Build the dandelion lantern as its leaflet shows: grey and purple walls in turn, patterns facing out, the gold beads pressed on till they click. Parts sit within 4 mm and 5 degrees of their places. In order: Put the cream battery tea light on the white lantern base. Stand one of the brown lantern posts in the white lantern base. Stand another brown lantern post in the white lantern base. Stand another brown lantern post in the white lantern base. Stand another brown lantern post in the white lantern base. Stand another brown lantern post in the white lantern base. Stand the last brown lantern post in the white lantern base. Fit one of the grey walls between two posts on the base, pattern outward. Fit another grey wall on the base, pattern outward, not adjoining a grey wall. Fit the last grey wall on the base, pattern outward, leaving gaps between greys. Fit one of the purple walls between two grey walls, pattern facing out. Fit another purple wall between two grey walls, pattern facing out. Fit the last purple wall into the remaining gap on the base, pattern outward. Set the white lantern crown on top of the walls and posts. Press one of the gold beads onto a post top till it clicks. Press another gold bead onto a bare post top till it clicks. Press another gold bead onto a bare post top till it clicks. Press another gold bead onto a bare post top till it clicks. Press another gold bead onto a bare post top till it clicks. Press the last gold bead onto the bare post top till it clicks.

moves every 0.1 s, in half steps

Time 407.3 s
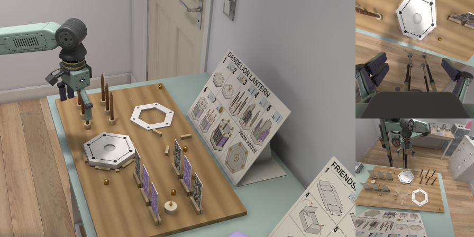C536 R434708544500600500562500421120e349675556

hold
R500494500
R500480500e500482500
R500468500e500466500
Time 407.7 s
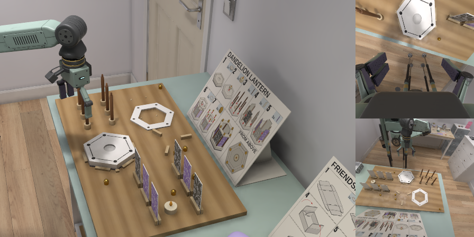C536 R434707544500600500562500421120e349674556

R500466500e500462502
R500476500e500474502
Re500488500
hold
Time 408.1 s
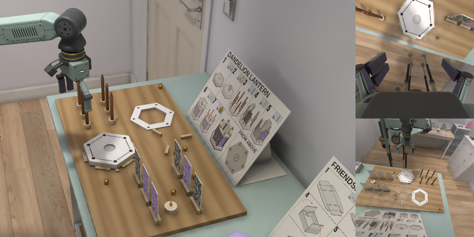C536 R434701544500600500562500421120e349668556

hold
hold
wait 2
Re509518511
Re512528518
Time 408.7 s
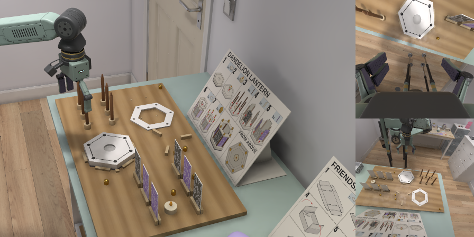C536 R434701544500600500562500421120e350669557

hold
hold
hold
B501501500
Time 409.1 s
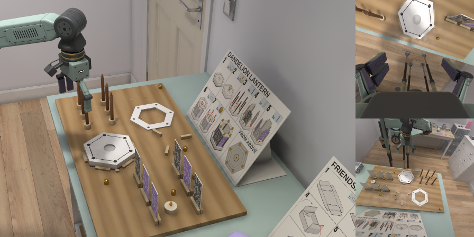C536 R434701544500600500562500421120e351671558

B503505500
B508511500
B512518500
B516523501
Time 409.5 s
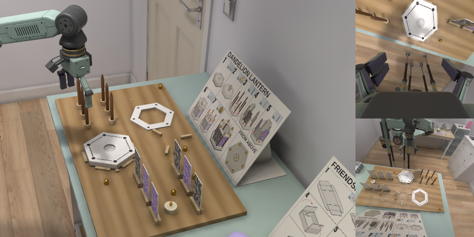C536 R434701549500600500562500421120e350671564

B519528501
B522532500
B525536500
B527539501
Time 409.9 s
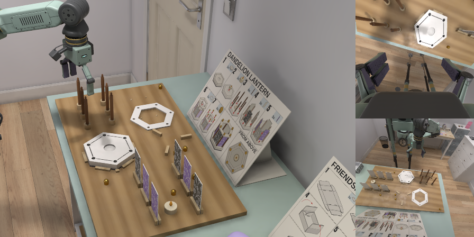C536 R432701569500600500562500421120e349671580

B528540501
B529541500
B528541500
B527540501
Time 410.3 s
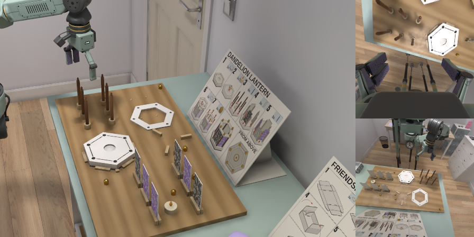C536 R431701590500600500562500422120e348671602

B526538501
B524535501
B521531500
B518526500
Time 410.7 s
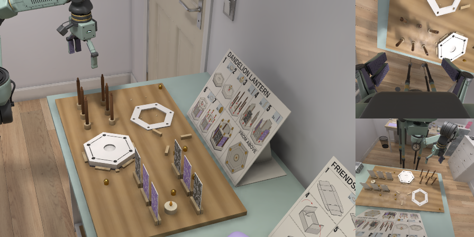C536 R430701607500600500562500422120e346671621

B515521500
B511515500
B506509500
hold
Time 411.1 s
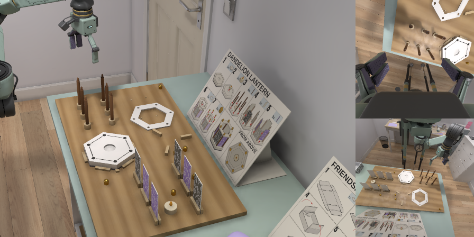C536 R429701616500600500562500422120e346671630

hold
hold
hold
hold
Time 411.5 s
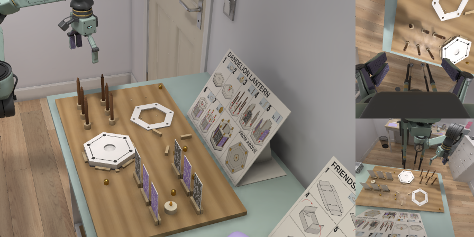C536 R429701615500600500562500422120e345671629

R517494474500500500460
R535488446500500502460
R550492426500500502460
R555500414498500502460
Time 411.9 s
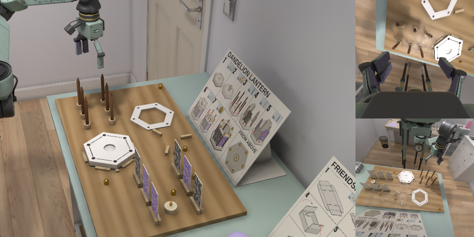C536 R437700603499600500562501422105e354667629

R560504409498500502460e588484503
R560508409498500502460e601506511
R560512409498500500468e606510505
R560514409498500500500e609512498
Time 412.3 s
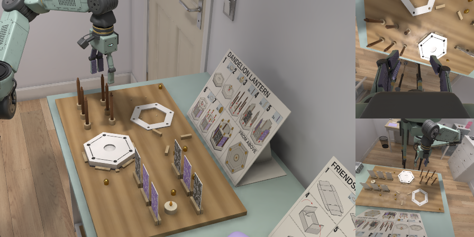C536 R450702583498600499562501422069e375665630

R560514411496500501500e608510489
R560516409e603504479
R558516410e606514473
R558518410498500500500e603514467
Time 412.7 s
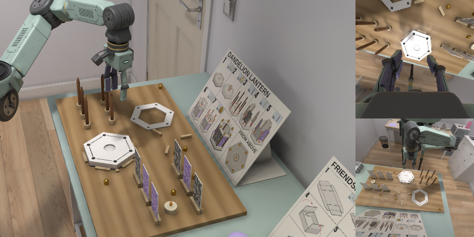C536 R463705563496600497562500422060e399667625

R560522411e596506456
R559522413498500500500e597520454
R558522410498500500500e595524447
R560526409498500502500e586516440
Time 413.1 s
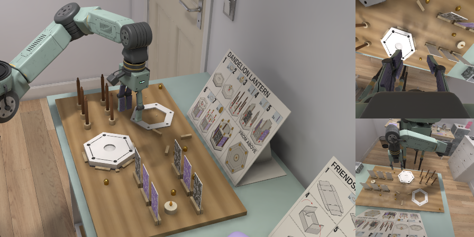C536 R476710543494600497562501422060e421670615

R560528411e575506435
R557528412498500500500e567506432
R557532412e563512429
R559536415496500500500e560516427
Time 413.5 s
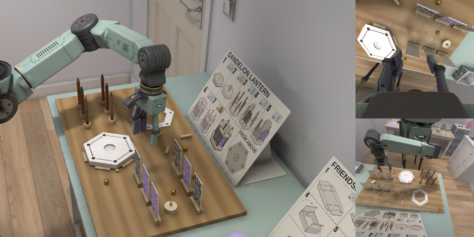C536 R488717524493600496562501422060e437672599

R559540415
R557542418498500500500
R555550418
R554558424498500500500
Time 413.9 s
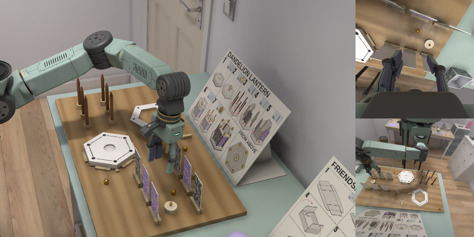C536 R500727505491599495562501422060e449678581

R546568437
R539576448
R524570469498500498500
R509554491
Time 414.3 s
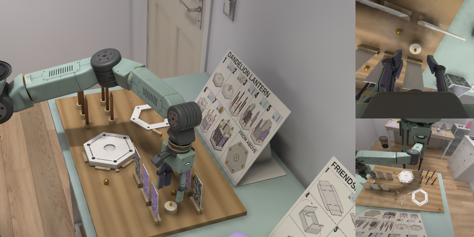C536 R507740495491599494562501421060e455686569

R504530502
hold
hold
R500500502
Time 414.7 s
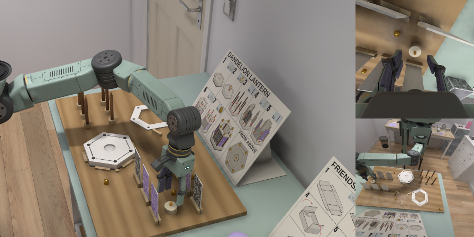C536 R507744496492599494562500422060e455688570

R500504502500500500490
R500518500
R500534498
R500542498
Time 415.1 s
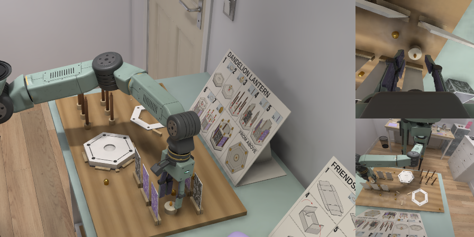C536 R507749495492599494562500422050e456690570

R500540500
R500528500
R500516500
hold
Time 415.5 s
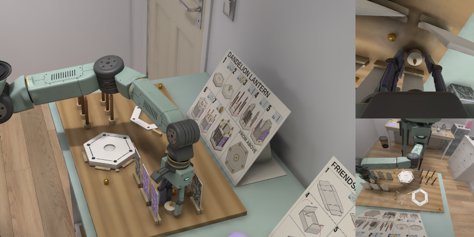C536 R507754495492599494562500422050e456693570

R500502500
hold
hold
R500500500500500500483
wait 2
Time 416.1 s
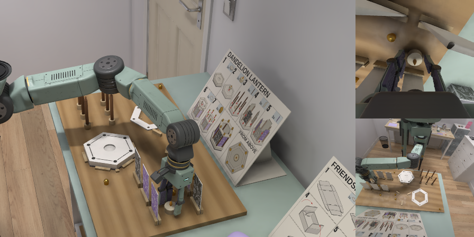C536 R507755495492599494562500422043e456693570

hold
hold
hold
R499488506500500500496
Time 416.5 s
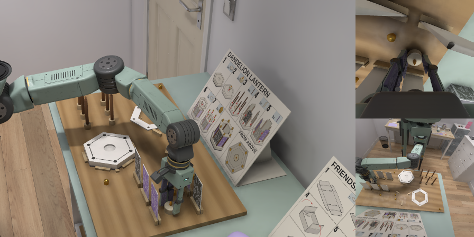C536 R507755495492599494562500422036e456693570

R498466516
R493454537
R486458567
R477468588
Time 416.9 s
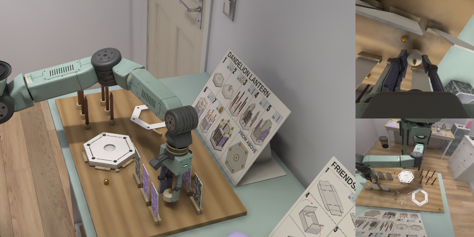C536 R505747503492600494562500422036e454689578

R470474595
R464480594
R456484593
R451488587
